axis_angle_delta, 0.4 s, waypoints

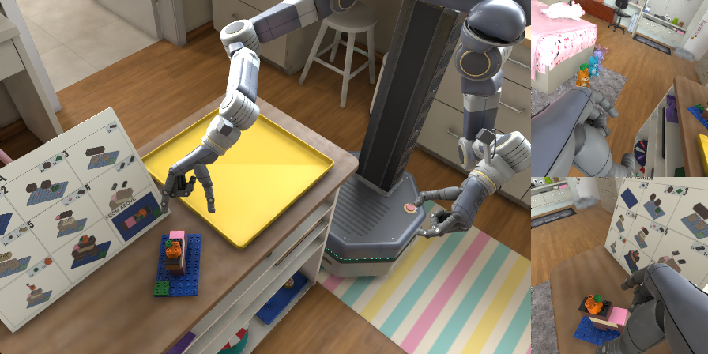R 762 -68 150, 50 50 -71, 71 -71 0, 58, tips 15 -3 125, 15 97 126, 7 43 74, -10 40 66, -21 39 60. L 449 311 165, 47 -67 -58, -82 -58 -1, 36, tips 15 -14 115, 14 -86 120, 7 -43 74, -10 -41 66, -22 -40 59. Base. Camera 1071 415 916, -49 -42 -77, -68 74 3

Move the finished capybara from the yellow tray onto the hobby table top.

right position: -6.4 -1.1 2.3; rotation: -0.19 0.70 0.69 0.3; gripper: 6.2; thumb: 0.0 -0.3 0.0; index: 0.0 0.2 0.0; middle: 0.0 0.0 0.0; ring: 0.0 0.0 0.0; little: 0.0 0.0 0.0
left position: 0.0 0.0 0.0; rotation: -0.79 0.33 0.52 0.1; gripper: 6.1; thumb: 0.0 1.9 1.0; index: 0.1 -1.3 0.5; middle: 0.0 0.0 0.0; ring: 0.0 0.0 0.0; little: 0.1 0.0 0.0
base: 0.0 0.0 0.0
